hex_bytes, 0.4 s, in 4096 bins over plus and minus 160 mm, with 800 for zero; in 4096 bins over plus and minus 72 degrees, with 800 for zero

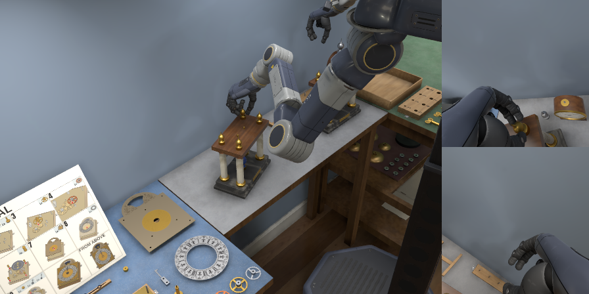R 300 756 1507, 0 100 1, -68 0 73, 28, tips 15 25 125, 24 68 125, 6 68 125, -10 40 66, -21 39 59. L 15 852 1217, 0 100 -1, 97 0 -25, 16, tips 15 -32 124, 24 -62 125, 7 -62 125, -10 -41 66, -21 -39 59. Base. Camera 1889, -4 63 77, 100 7 0

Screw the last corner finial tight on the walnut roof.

8037FE7FE800800800B608008008008008008008008008008008008008008008007F68028067F97FBCC9FFF8107627D17F38427F07FB8587E78038017C580C7F27C7800800800
